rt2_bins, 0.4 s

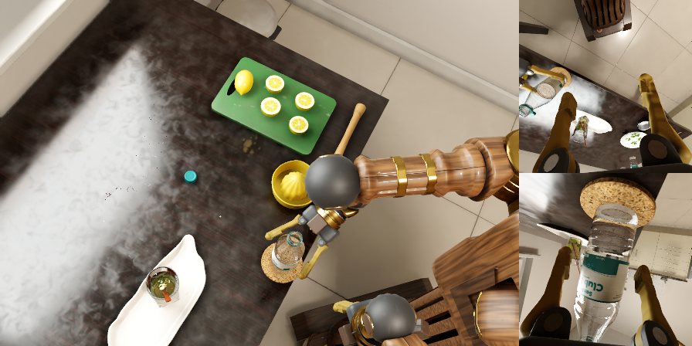R 390 -279 84, 80 36 -48, -40 92 1, 100. L 359 -61 264, 0 0 -100, 0 100 0, 100. Camera 643 -19 1222, -20 -37 -91, -96 27 10

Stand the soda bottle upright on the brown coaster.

0 106 119 142 128 128 128 0 128 128 128 128 128 128 0
